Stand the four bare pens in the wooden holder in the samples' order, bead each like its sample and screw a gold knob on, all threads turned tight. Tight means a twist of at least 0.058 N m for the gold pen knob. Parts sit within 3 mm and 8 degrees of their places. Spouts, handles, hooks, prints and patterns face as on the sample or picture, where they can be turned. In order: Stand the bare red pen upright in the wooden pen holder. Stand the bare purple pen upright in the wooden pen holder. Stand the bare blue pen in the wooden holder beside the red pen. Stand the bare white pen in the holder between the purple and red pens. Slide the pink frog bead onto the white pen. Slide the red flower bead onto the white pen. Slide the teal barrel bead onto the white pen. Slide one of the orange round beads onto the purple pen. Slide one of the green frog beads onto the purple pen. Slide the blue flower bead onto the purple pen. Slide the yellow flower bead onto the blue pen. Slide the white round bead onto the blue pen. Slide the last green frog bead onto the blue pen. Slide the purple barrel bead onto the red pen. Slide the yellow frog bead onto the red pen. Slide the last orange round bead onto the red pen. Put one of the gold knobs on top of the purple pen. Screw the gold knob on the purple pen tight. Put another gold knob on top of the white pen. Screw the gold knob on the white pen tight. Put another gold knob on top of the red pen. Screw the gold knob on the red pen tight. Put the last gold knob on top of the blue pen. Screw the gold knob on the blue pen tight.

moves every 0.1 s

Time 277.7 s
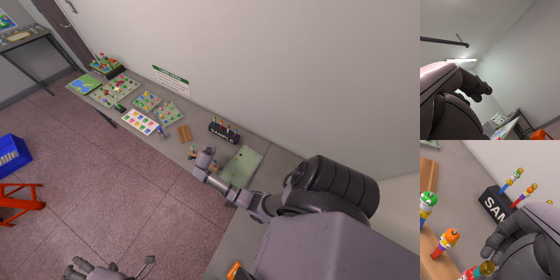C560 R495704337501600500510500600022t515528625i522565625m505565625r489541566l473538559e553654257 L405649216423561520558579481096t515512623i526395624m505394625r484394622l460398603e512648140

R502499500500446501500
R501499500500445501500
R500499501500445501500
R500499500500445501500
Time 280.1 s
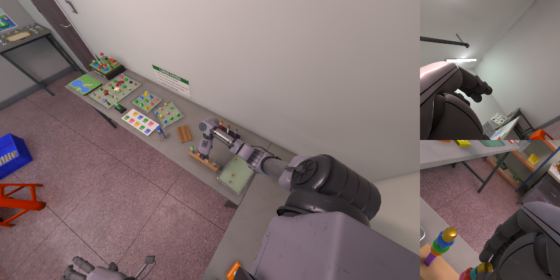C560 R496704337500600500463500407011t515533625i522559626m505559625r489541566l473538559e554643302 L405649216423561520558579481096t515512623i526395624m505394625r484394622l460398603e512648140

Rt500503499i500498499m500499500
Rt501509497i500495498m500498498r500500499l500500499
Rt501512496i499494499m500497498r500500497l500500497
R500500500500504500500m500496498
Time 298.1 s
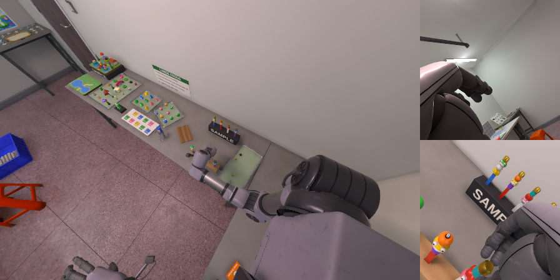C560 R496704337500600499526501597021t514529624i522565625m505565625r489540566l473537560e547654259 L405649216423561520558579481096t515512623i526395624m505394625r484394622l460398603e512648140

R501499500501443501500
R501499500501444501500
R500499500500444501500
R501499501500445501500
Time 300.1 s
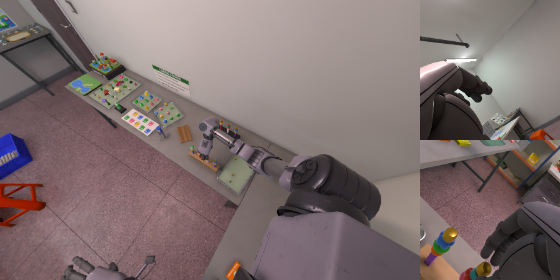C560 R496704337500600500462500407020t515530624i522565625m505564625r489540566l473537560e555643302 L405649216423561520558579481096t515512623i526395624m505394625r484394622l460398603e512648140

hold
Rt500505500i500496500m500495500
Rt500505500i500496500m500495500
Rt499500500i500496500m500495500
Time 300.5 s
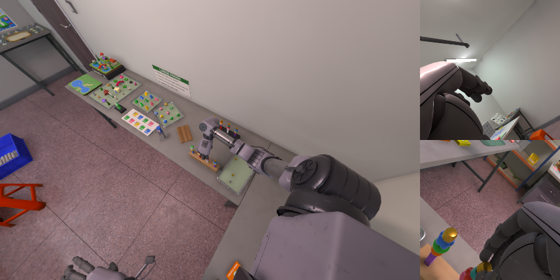C560 R496704337500600500462500407010t515534625i522560625m505559626r489540566l473537560e555643302 L405649216423561520558579481096t515512623i526395624m505394625r484394622l460398603e512648140

Rt500503499i500499500m500499499
Rt501509497i500498499m500498498r500500499l500500499
Rt502516495i500496498m500496497r500500497l500500497
Rt502516495i500494498m500494497
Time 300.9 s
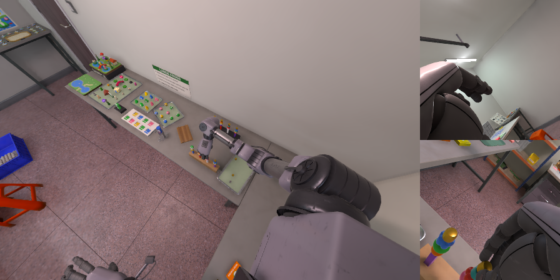C560 R496704337500600500462500407008t515536624i522560625m505559625r489540564l473537558e555643302 L405649216423561520558579481096t515512623i526395624m505394625r484394622l460398603e512648140

R500500500500503500500t501514495i499493498m500493497r500500497l500500497
R500500500500522500500r500500497l500500498
R501500500500543500500l500500498
R502500499500554500500r500500497l500500498
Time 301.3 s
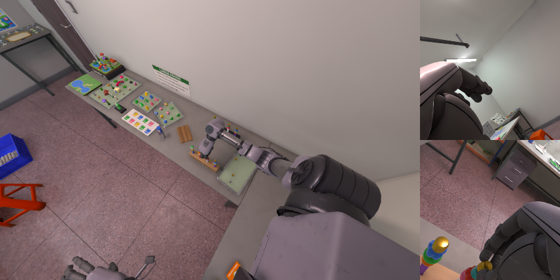C560 R497704337501600500429501430008t515536624i522560625m505559625r489540561l473537555e564643301 L405649216423561520558579481096t515512623i526395624m505394625r484394622l460398603e512648140

R500500499500555500500
R499500499500555501500t502513496r500501497l500501498
R499501499501556501500
R499501498501556501500
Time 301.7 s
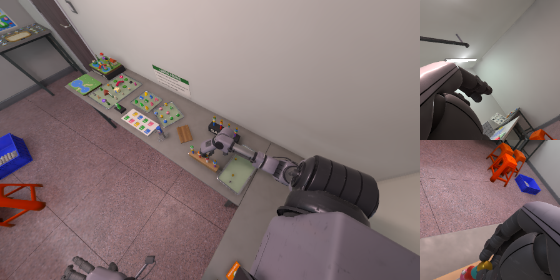C560 R496704337501600500400501501008t515536624i522560625m505558625r488541558l473538553e581645290 L405649216423561520558579481096t515512623i526395624m505394625r484394622l460398603e512648140

R499500499501557501500r500501499l500501499
R499500499501556500500
R499500499501556500500
R498500499501556500500r500501499l500501499
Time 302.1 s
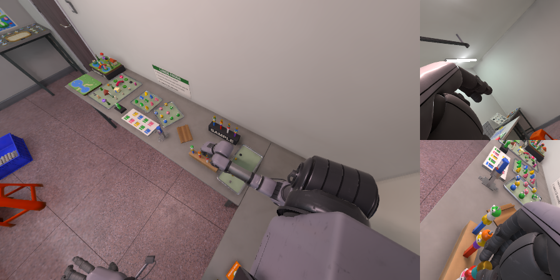C560 R496704337500600499431501572008t515536624i522560625m505558625r488542557l473539552e576651269 L405649216423561520558579481096t515512623i526395624m505394625r484394622l460398603e512648140

R499500500501556500500
R499500500501556499500
R499500501501557499500
R498500501501556499500
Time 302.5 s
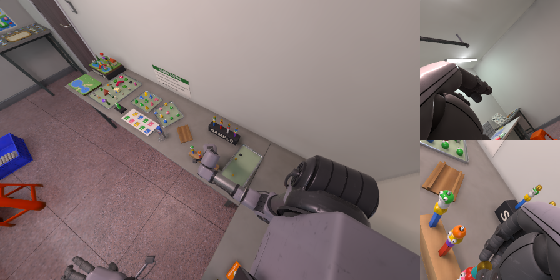C560 R496704337499600499504501600008t515536624i522560625m505558625r488543556l472540551e558654257 L405649216423561520558579481096t515512623i526395624m505394625r484394622l460398603e512648140

R499500501500556499500
R499500500500556499500
R500500500500554498500
R500500500500546498500
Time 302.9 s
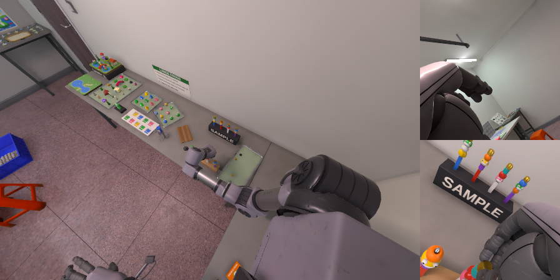C560 R496704337499600500573501568008t515536624i522560625m505558625r488543556l472540551e539652263 L405649216423561520558579481096t515512623i526395624m505394625r484394622l460398603e512648140

R500500501500535499500t501510497i500494498m500495498
R500500500500520499500t500503499i500498499m500498499
Rt500499500i500501500m500501500
hold
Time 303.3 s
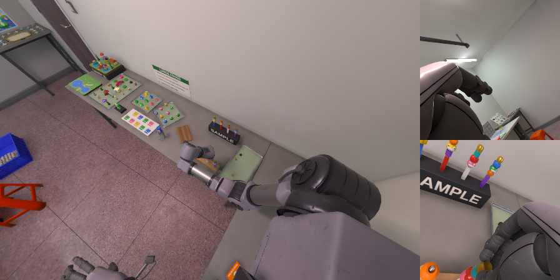C560 R496704337500600500587500549011t515534624i522561625m505559625r488543556l472540551e533650269 L405649216423561520558579481096t515512623i526395624m505394625r484394622l460398603e512648140

Ri500501500m500501500
Rt500499500i500501500m500501500
R500500500t500497500i500503500m500503500
Rt500494500i501505500m500506500r500499503l500499502
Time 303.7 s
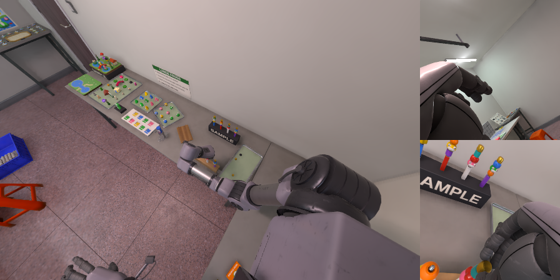C560 R496704337500600500587500549015t515532624i522563625m505561625r488542556l472540551e532650269 L405649216423561520558579481096t515512623i526395624m505394625r484394622l460398603e512648140

Rm500505500r500499505l500499504
Rt500497500i500501500m500502500r500499505l500499504
R500500500500501500500i500499500r500499506l500499505
Rr500499505l500499504
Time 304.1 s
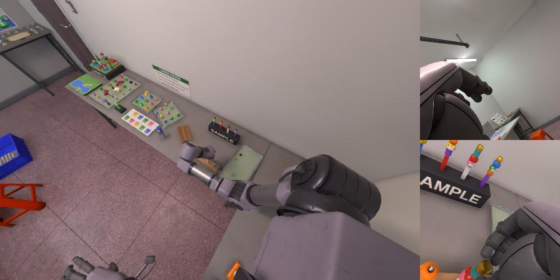C560 R496704337500600500588500548022t515528624i522565625m505565625r489541563l473538557e532650269 L405649216423561520558579481096t515512623i526395624m505394625r484394622l460398603e512648140

Rl500499503
Rl500500502
Rr500500501l500500501
R500500500500496500500
R500500500500477500500
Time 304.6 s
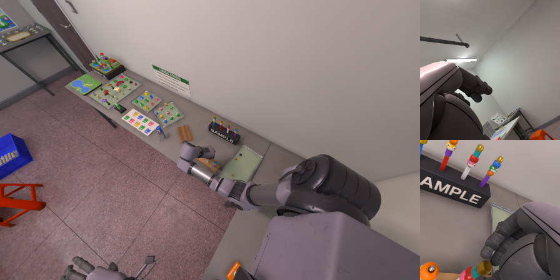C560 R496704337500600500587500550021t515528624i522565625m505565625r489540566l473538559e533651268 L405649216423561520558579481096t515512623i526395624m505394625r484394622l460398603e512648140

R501500500500457501500
R502501499500447500500
R502500500500445500500
R501500500500443500500
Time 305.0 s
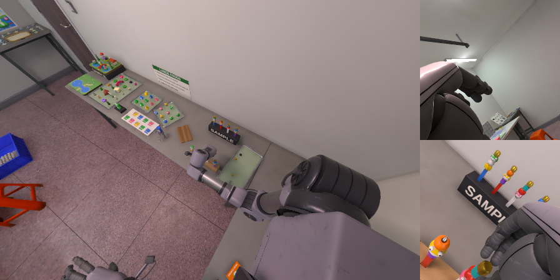C560 R496704337501600499536501593021t515528624i522565625m505565625r489540566l473538559e547654259 L405649216423561520558579481096t515512623i526395624m505394625r484394622l460398603e512648140

R501499500500444501500
R500499500501444501500
R500499501501443501500
R501500501500444501500
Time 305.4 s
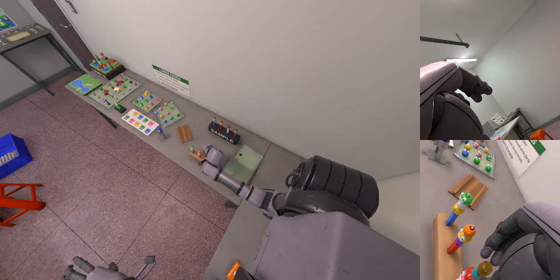C560 R496704337501600500457501590021t515528624i522565625m505565625r489540566l473538559e566653260 L405649216423561520558579481096t515512623i526395624m505394625r484394622l460398603e512648140

R501499500499445501500
R500499500499444501500
R500499500499444501500
R500499501499443501500
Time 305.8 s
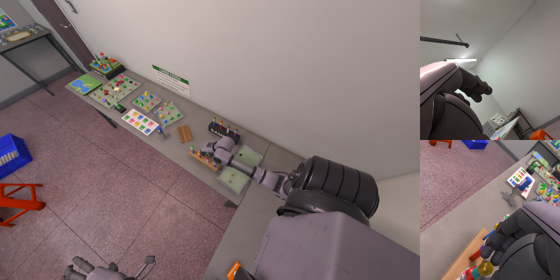C560 R496704337502600500406501533021t515528624i522565625m505565625r489540566l473538559e580648278 L405649216423561520558579481096t515512623i526395624m505394625r484394622l460398603e512648140

R501499501499443501500
R500499501499445501500
R500499501499444501500
R500498501499444500500
